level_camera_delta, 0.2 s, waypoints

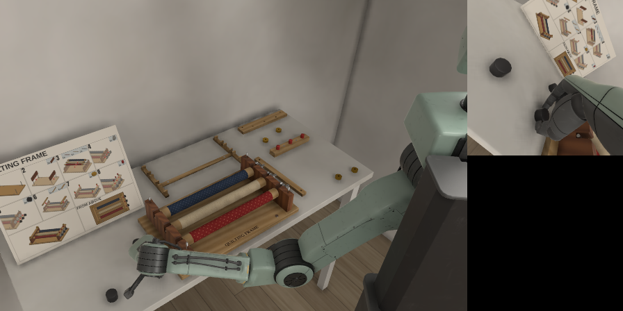R -195 1030 725, 26 94 22, -66 0 75, 15, tips 19 32 149, 20 81 150, 8 53 89, -14 49 79. Base. Camera 1871, 2 63 78, 100 -4 0

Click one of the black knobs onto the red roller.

R500500500500500500485t501512497i502488497m501500496r500500496 B500500500
